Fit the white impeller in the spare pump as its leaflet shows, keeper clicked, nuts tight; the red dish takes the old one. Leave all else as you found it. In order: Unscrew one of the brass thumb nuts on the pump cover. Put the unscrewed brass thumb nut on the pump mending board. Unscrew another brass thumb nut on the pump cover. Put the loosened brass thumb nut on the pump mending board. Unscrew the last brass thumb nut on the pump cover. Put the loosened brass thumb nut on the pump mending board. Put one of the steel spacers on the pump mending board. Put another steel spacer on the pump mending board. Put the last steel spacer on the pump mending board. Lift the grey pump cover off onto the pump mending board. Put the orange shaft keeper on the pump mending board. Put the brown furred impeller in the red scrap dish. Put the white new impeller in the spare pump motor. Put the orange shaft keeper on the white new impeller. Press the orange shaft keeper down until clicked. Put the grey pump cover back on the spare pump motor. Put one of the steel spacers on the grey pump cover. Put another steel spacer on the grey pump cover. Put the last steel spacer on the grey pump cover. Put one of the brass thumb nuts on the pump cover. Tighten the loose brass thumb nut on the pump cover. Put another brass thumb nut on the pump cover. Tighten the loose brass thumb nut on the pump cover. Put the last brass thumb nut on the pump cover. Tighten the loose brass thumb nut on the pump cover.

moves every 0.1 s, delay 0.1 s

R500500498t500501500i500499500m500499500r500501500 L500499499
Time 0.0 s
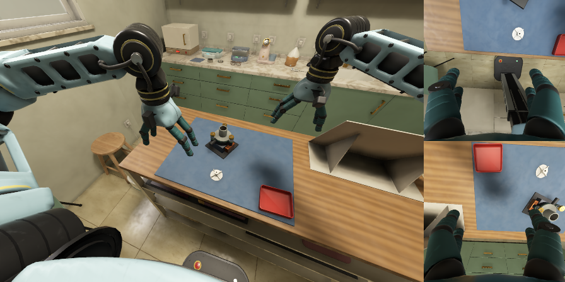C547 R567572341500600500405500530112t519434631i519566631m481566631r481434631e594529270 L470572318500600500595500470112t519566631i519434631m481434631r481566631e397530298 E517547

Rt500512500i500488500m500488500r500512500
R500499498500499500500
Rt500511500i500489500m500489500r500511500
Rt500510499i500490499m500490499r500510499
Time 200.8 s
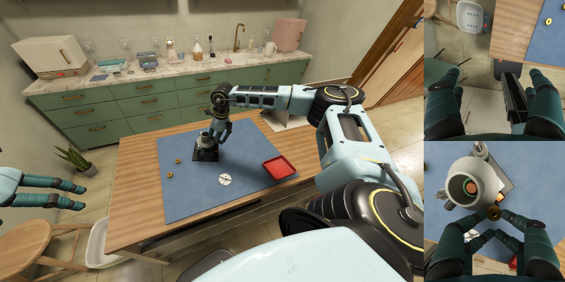C547 R509616364500600500559500581018t519483630i519517631m481506627r481493627e575549326 L417571272500600500588500547112t519566631i519434631m481434631r481566631e380530206 E472547

R504499508500438500500i500482492e497498501
R502499509501438500500
R500499509501438500500
R499499508501438500500
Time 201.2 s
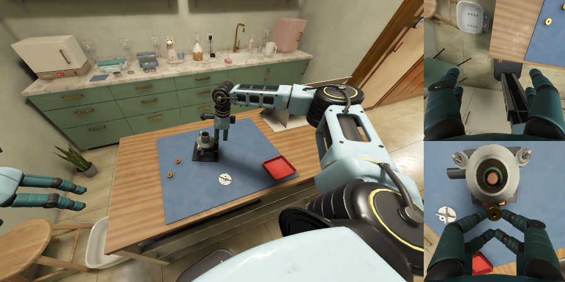C547 R510616367500600500492500600018t519483630i519517630m481506627r481494627e574549326 L417572272500600500588500547112t519566631i519434631m481434631r481566631e380530206 E472547

R497498508500438500500
R496498507500441500500
R497498504500458500500
R498498501500477500500
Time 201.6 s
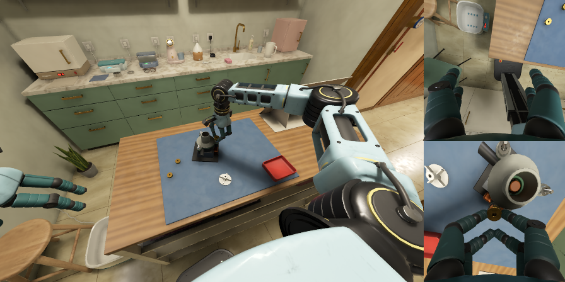C547 R509616370500600500432500574018t519483630i519517631m481506627r481494627e572550327 L417572272500600500588500547112t519566631i519434631m481434631r481566631e380530206 E472547

hold
Rt500507498i500487495m500499500r500501500
R501498499t500504499i500492497m500504501r500496501
Rt500505499i500489497m500502501r500499501
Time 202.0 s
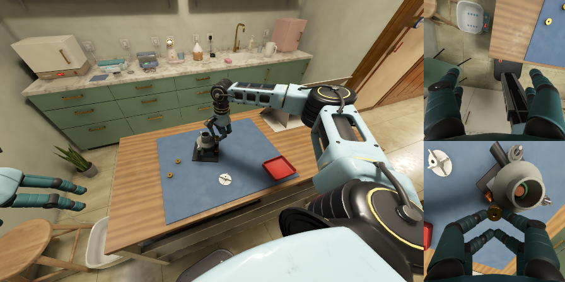C547 R509616370500600500427500569019t519483630i519518631m481507627r481493628e572550327 L417572272500600500588500547112t519566631i519434631m481434631r481566631e380530206 E472547

Rt500504499i500491497m500503501r500497501
hold
Rr500499500
hold
R501497498
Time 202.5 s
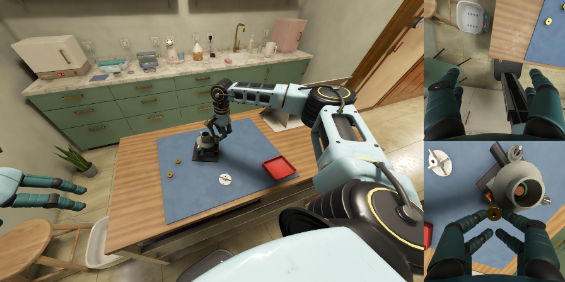C547 R509616370500600500427500569019t519482631i519518631m481509628r481490628e572550327 L417572272500600500588500547112t519566631i519434631m481434631r481566631e380530206 E472547

R501492498
R501488498
R501485499
R501487499
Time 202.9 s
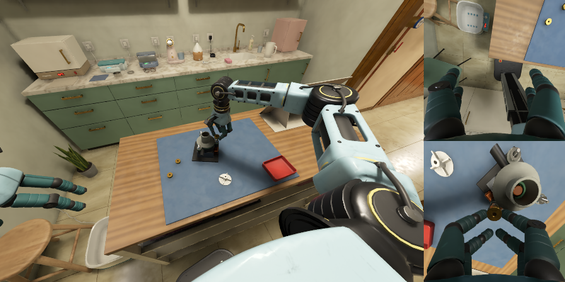C547 R509613370500600500427500569019t519482631i519518631m481509628r481491628e572549327 L417572272500600500588500547112t519566631i519434631m481434631r481566631e380530206 E472547

R500490499
R500494499
hold
R500498499
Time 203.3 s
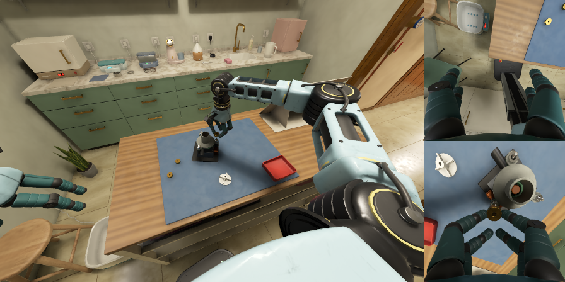C547 R509610370500600500427500569019t519482631i519518631m481509628r481491628e572549327 L417572272500600500588500547112t519566631i519434631m481434631r481566631e380530206 E472547

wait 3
R502496498
R505493496
R513494490
R521501484
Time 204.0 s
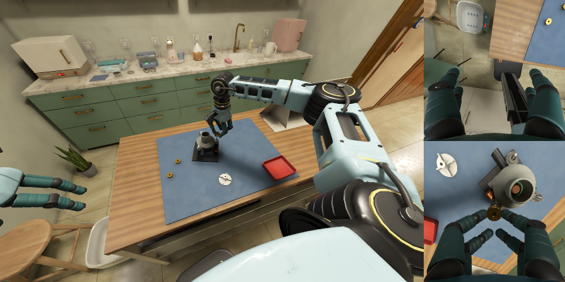C547 R510609369500600500427500569019t519482631i519518631m481509628r481491628e574548326 L417572272500600500588500547112t519566631i519434631m481434631r481566631e380530206 E472547

R530513478
R536525474i501491497
R537538472t500506498i501489496m500498499r500502499e533509481
R536547474t500507498i501487496m500496499r500504499
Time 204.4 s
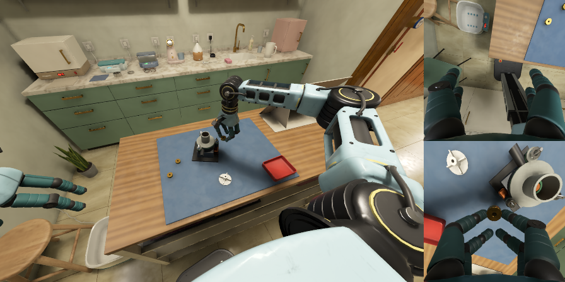C547 R519614363500600501427499569019t519482631i519518631m481509628r481491628e585551320 L417572272500600500588500547112t519566631i519434631m481434631r481566631e380530206 E472547

R528551479t500509497i501485495m500494498r500505498
R520549484t500510496i501484493m500493497r500506497
R512541490t500511496i501482493m500493497r500507497
R507533494t500512496i501481492
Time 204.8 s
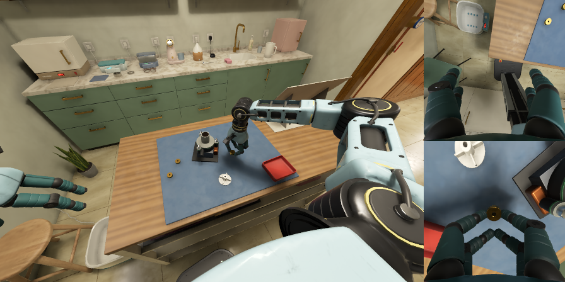C547 R528631356500600500427500569018t519483630i519517630m481506627r481493627e590555317 L416572272500600500588500547112t519566631i519434631m481434631r481566631e379530206 E472547

R503523497i501482492m500493497r500507497
R501517498i501482492
R500511499
R500507499t500507497i501487495m500499499r500501499
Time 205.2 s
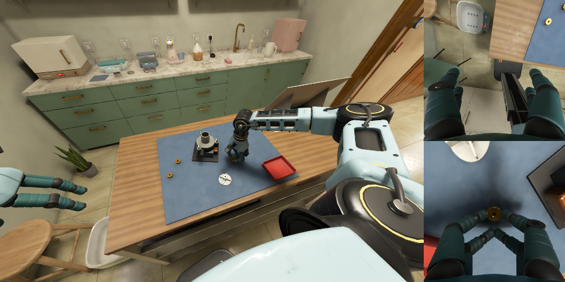C547 R529639355500600500427500569018t519483631i519517630m481506627r481494627e590556317 L417572272500600500588500547112t519566631i519434631m481434631r481566631e379530206 E472547

Rt500504499i501492497m500504501r500496501
Ri501492497
Ri501492497
Ri501492498
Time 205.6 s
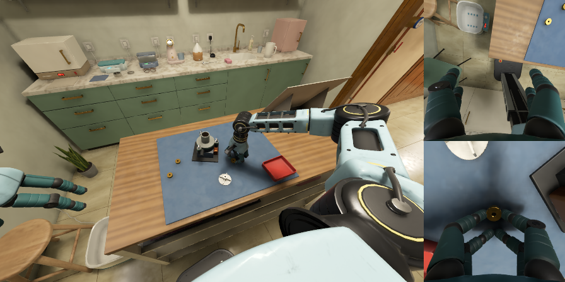C547 R529640355500600500427500569019t519482631i519517630m481509628r481491628e589557317 L417572272500600500588500547112t519566631i519434631m481434631r481566631e379530206 E472547

hold
hold
R500500499501499500500t500502499i500496498
Rt500499500i500500499
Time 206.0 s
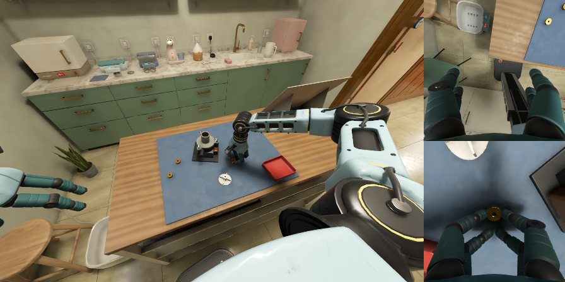C547 R529640355500600500427500569019t519482631i519518631m481509628r481490628e589557317 L417572272500600500588500547112t519566631i519434631m481434631r481566631e379530206 E472547

R500500499500499500500t500498500i500502500m500502500r500498500
R500499499t500495500i500504500m500504500r500496500
R501495499500500500500m500505500r500495500
R501489499500501500500t500496500i500503500
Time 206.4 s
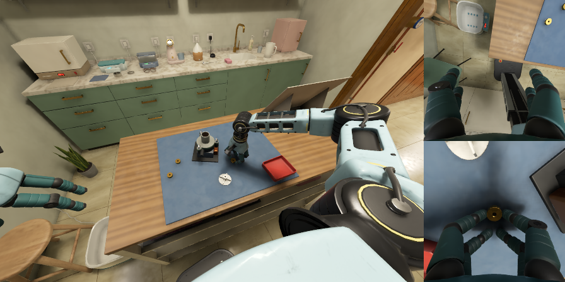C547 R529640355500600500427500568025t519479631i519520631m481512628r481488628e590557317 L417572272500600500588500547112t519566631i519434631m481434631r481566631e380530206 E472547

R499477500t500499500m500507501r500494501
R497466501500503500500m500507502r500493502
R492455505500508500500i500501500m500507502r500493502
R486448508500514500500m500506502r500494502
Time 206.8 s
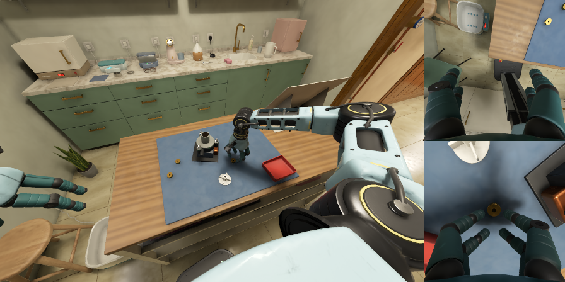C547 R528633356500600500428500570030t519477631i519523631m481518629r481482629e591555316 L417572272500600500588500547112t519566631i519434631m481434631r481566631e379530206 E472547

R478447513500521500500t500499500e483484511
R473450516500527500500
R469456518500531500500
R468464517500531500500
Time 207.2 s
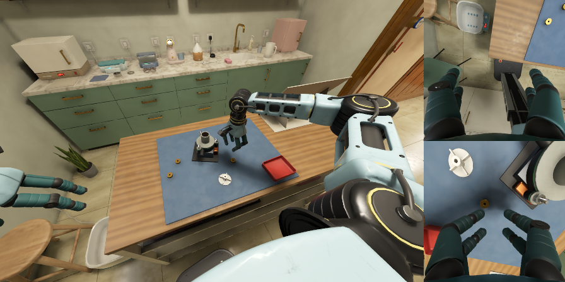C547 R521616360500600500447500585031t519476631i519523631m481523631r481477631e585550321 L416572272500600500588500547112t519566631i519434631m481434631r481566631e379530206 E472547

R471474515500527500500
R475482513500522500500
R481492510500514500500
R488499507501508500500
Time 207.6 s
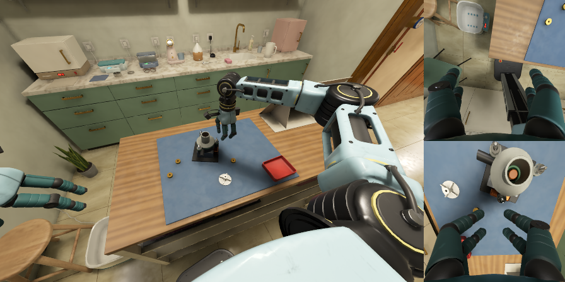C547 R512607366500600500476500597031t519476631i519523631m481523631r481477631e576547325 L417572272500600500588500547112t519566631i519434631m481434631r481566631e380530206 E472547

R495503503
R499503501501501500500
R501502500
hold
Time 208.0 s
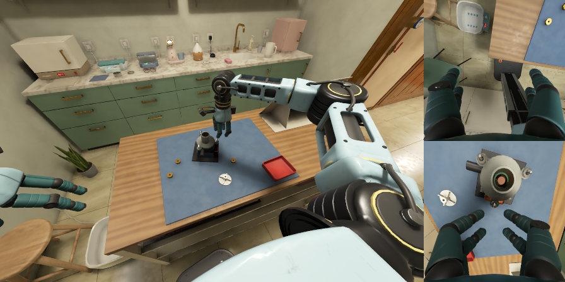C547 R510608367500600500480500598031t519476631i519523631m481523631r481477631e574547326 L417572272500600500588500547112t519566631i519434631m481434631r481566631e380530206 E472547

hold
R500500499
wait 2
R501504499t500501500i500498500m500498500r500501500
R501510499t500505499i500492498m500492498r500508498
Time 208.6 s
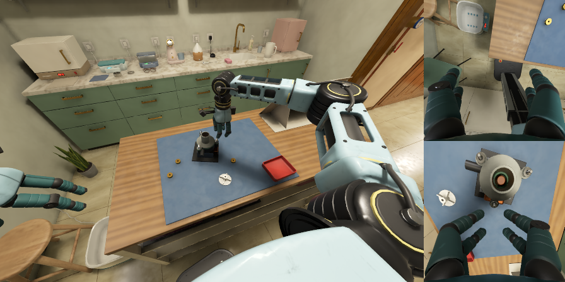C547 R510608367500600500480500598031t519476631i519523631m481523631r481477631e574548326 L417572272500600500588500547112t519566631i519434631m481434631r481566631e380530206 E472547

R501518499t500501500i500498500m500498500r500502500
R500524499t500506499i500491498m500491498r500509498
R499526499t500501500i500499500m500499500r500501500
R499524499t500506499i500491498m500491498r500508498
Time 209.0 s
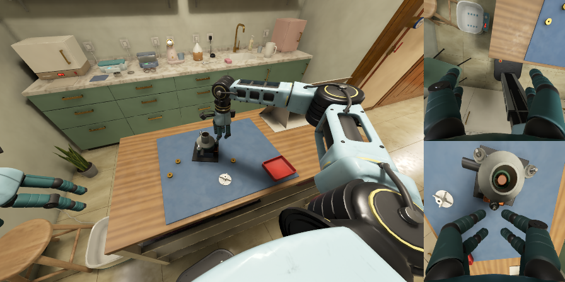C547 R510614368500600500480500598021t519480630i519517630m481517630r481483630e574550326 L417572272500600500588500547112t519566631i519434631m481434631r481566631e380530206 E472547

R500518499t500498501i500505501m500505501r500495501
R501511499r500495502
Ri500507502m500507502
hold
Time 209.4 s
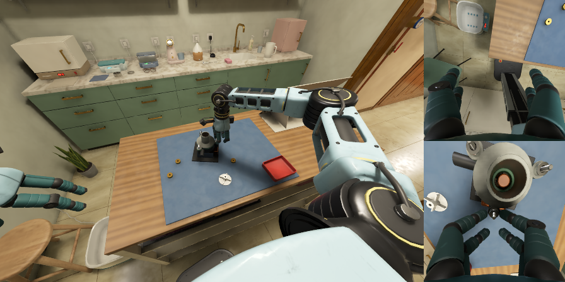C547 R510620368500600500480500598023t519480631i519519630m481519630r481481630e573552326 L417572272500600500588500547112t519566631i519434631m481434631r481566631e380530206 E472547

hold
hold
R501499499500499500500t500505500i500495500m500495500r500505500
hold
Ri500495500m500495500r500505500
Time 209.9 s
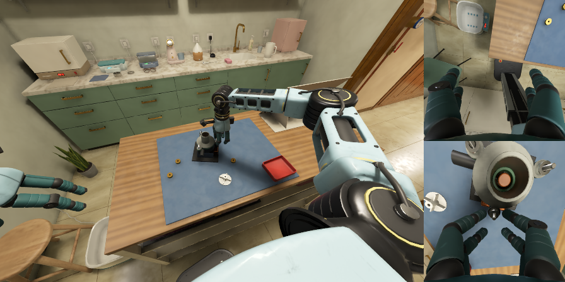C547 R510621368500600500479500598020t519482631i519518631m481518631r481482631e573552326 L417572272500600500588500547112t519566631i519434631m481434631r481566631e380530206 E472547

Rt500505500i500495500m500495500r500505500
Rt500505500i500495500m500495500r500505500
Ri500495500m500495500r500505500
Rt500499500i500500499m500495500r500505500
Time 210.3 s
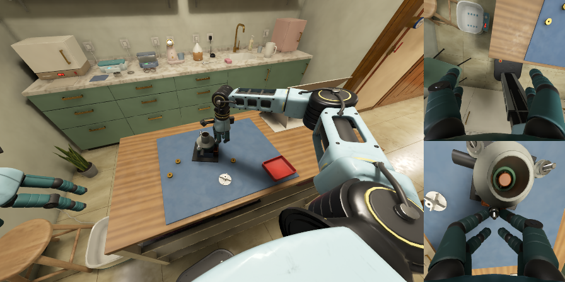C547 R510620368500600500479500598013t519486631i519515632m481513631r481487631e573552326 L417572272500600500588500547112t519566631i519434631m481434631r481566631e380530206 E472547

R500500499i500500499m500495500r500505500
Rm500495500r500505500
Rm500495500r500505500
Rt500502499i500498499m500499499r500502499
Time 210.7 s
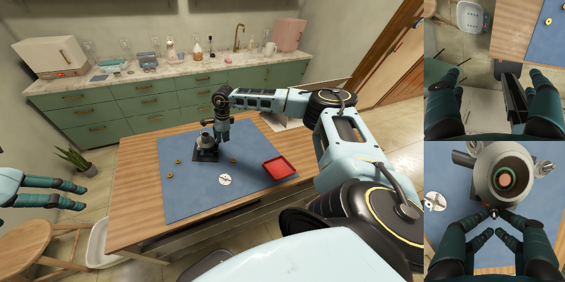C547 R510621368500600500479500598015t519485631i519515631m481507631r481493631e573552326 L417572272500600500588500547112t519566631i519434631m481434631r481566631e380530206 E472547

Rt500505498i500493498m500495497r500506497
Rt500506498i500491497m500493496r500507496
hold
hold
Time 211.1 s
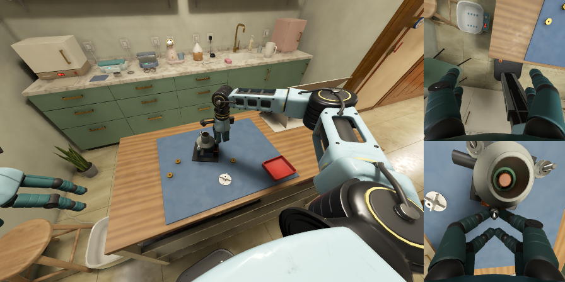C547 R510621368500600500479500598011t519487630i519514631m481506630r481494630e573552326 L417572272500600500588500547112t519566631i519434631m481434631r481566631e380530206 E472547

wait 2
R500499499
R500495499
R500490499500501500500
R501483499
R501478498
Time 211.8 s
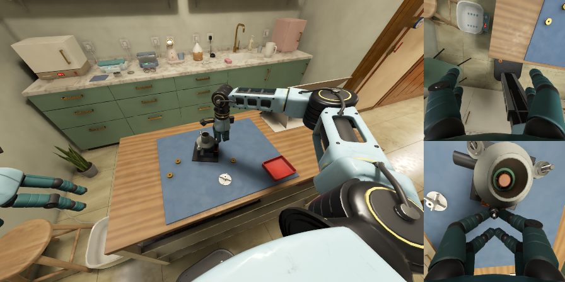C547 R510619368500600500480500598011t519487630i519514630m481506630r481494630e574551326 L417572272500600500588500547112t519566631i519434631m481434631r481566631e380530206 E472547

R502476497
R504477496
R513486491
R522496484
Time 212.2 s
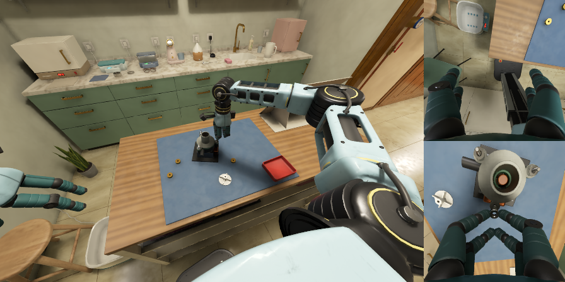C547 R510611367500600500480500598011t519487630i519514630m481506630r481494630e576549325 L417572272500600500588500547112t519566631i519434631m481434631r481566631e380530206 E472547

R533510476e532502484
R540521471e539505478
R541532470
R536538472
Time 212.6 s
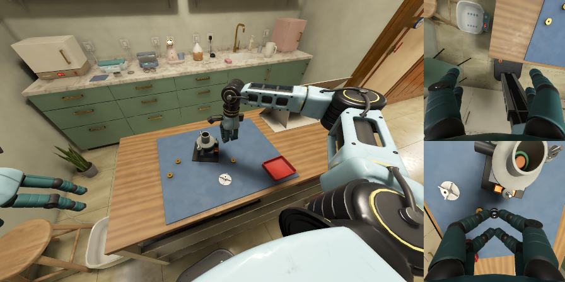C547 R521615359500600501480499598011t519487630i519514630m481506630r481494630e588551319 L417572272500600500588500547112t519566631i519434631m481434631r481566631e380530206 E472547

R526539479
R517535485499500500500
R509526492
R505518495
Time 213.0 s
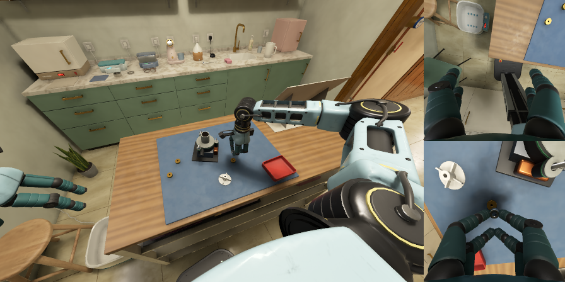C547 R529627353500600500480500598011t519487630i519514630m481506630r481494630e593554315 L416572272500600500588500547112t519566631i519434631m481434631r481566631e379530206 E472547

R503510498
R502506499
R501503499
hold
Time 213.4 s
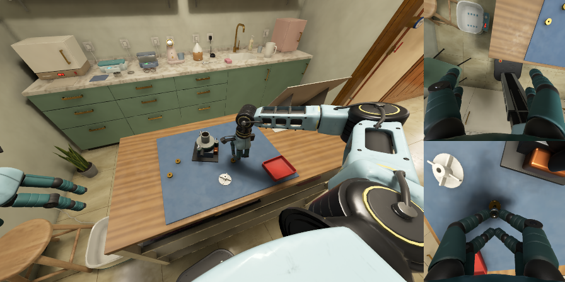C547 R530631352500600500480500598011t519487630i519514630m481506630r481494630e593554314 L417572272500600500588500547112t519566631i519434631m481434631r481566631e379530206 E472547

hold
hold
R500504499
R500508499
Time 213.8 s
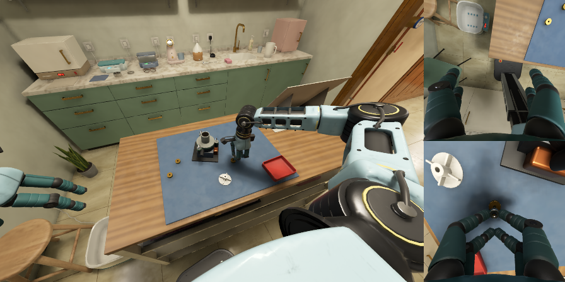C547 R530632352500600500480500598011t519487630i519514630m481506630r481494630e593555314 L417572272500600500588500547112t519566631i519434631m481434631r481566631e379530206 E472547

R500513499
R499515499
R499513500
R500508500
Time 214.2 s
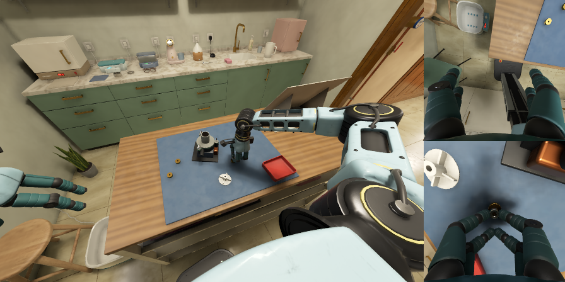C547 R530637352500600500480500598011t519487630i519514630m481506630r481494630e592556315 L416572272500600500588500547112t519566631i519434631m481434631r481566631e379530206 E472547

R500504499
hold
hold
hold
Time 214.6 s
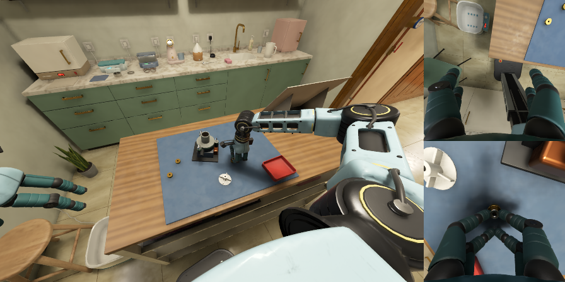C547 R530637353500600500480500598011t519487630i519514631m481506630r481494630e592556316 L416572272500600500588500547112t519566631i519434631m481434631r481566631e379530206 E472547

R500501499500499500500t500503499i500494498m500495498r500504498
Rt500501499i500498499m500498499r500502499
Rt500499500i500501500m500501500r500499500
R501500499t500497500i500503500m500503500r500497500
R501495499t500494501i500505500m500505500r500495500
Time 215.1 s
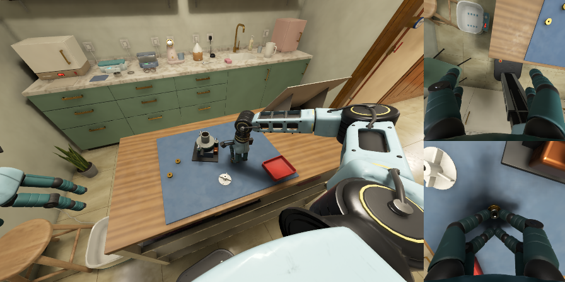C547 R530638353500600500479500598013t519486630i519516631m481508630r481493631e592556316 L416572272500600500588500547112t519566631i519434631m481434631r481566631e379530206 E472547

R500489499500501500500t500490501i500508500m500512500r500487500
R498478499500502500500t500492501
R495469498500505500500t500497500i500502500m500509500
R489462498500514500500t500501500
